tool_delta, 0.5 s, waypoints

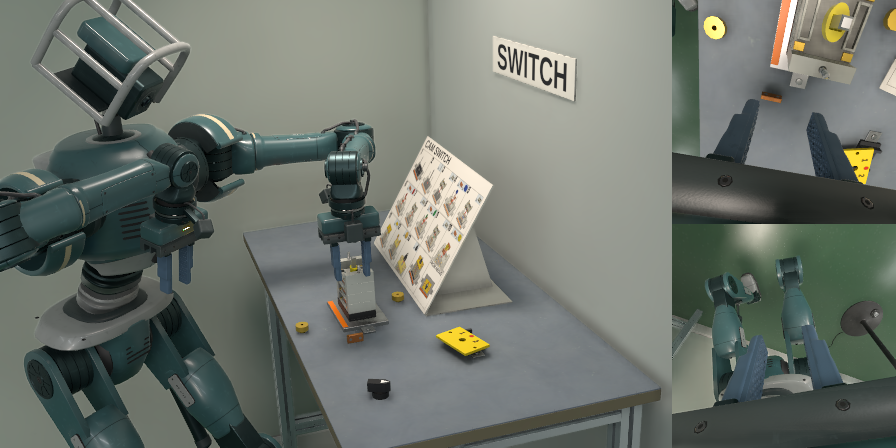R -309 563 1289, -14 99 9, -57 -1 -82, 33. L -13 652 1483, 1 100 0, 97 -1 24, 46. Base. Camera 1586, -2 35 94, 100 7 0

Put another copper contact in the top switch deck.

R500500500 L466489585501499501500 B500500500
